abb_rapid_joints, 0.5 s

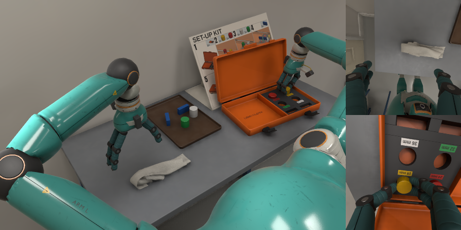R joints 96 113 -73 73 110 -80 -103, 460 -643 37, 13 0 -99, 3 100 0, 23, tips 0 -20 145, 12 20 146, -12 19 146. L joints 144 64 -77 108 -59 98 -12, 428 99 170, 0 0 -100, 0 -100 0, 126, tips 0 75 145, 12 -74 147, -12 -74 147. Torso joints 329. Base. Camera -138 377 744, 65 -47 -60, -62 -79 -5
T_ROB_R: MoveAbsJ [95.9,112.6,-73.1,73.4,110.5,-80.2,-102.6], vmax, fine, tool0;
T_ROB_R: g_MoveTo 22.6;
T_ROB_R: Set_thumb [0.0,-20.2,144.8];
T_ROB_R: Set_index [11.5,20.1,146.1];
T_ROB_R: Set_middle [-11.5,19.0,146.0];
T_ROB_L: MoveAbsJ [144.4,64.3,-77.1,108.1,-59.4,98.2,-11.8], vmax, fine, tool0;
T_ROB_L: g_MoveTo 126.1;
T_ROB_L: Set_thumb [0.0,75.1,145.4];
T_ROB_L: Set_index [11.5,-74.0,146.6];
T_ROB_L: Set_middle [-11.5,-74.0,146.6];
Set_torso [329.3];
Set_base [0.0,0.0,0.0];

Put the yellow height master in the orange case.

T_ROB_R: MoveAbsJ [95.8,112.6,-73.1,73.5,110.4,-80.1,-102.6], vmax, fine, tool0;
T_ROB_R: g_MoveTo 29.2;
T_ROB_R: Set_thumb [0.0,-24.1,144.5];
T_ROB_R: Set_index [11.5,23.4,146.2];
T_ROB_R: Set_middle [-11.5,22.6,146.1];
